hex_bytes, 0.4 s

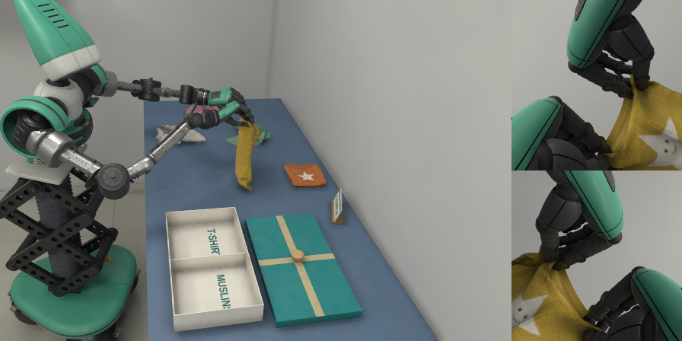R 19 714 1502, 81 56 18, 33 -69 65, 0, tips 15 38 124, 22 53 127, 4 52 127, -13 47 122, -28 49 110. L -3 716 1595, 80 56 19, -58 68 44, 0, tips 15 -41 123, 23 -51 126, 3 -49 127, -13 -47 121, -27 -49 109. Base. Camera 990, 4 52 85, 100 -7 0

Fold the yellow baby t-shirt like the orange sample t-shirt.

90068476589B86A7FFFFF80080080080080080080080080080080080080080080090197D76375786F80DFFF800800800800800800800800800800800800800800800800800800
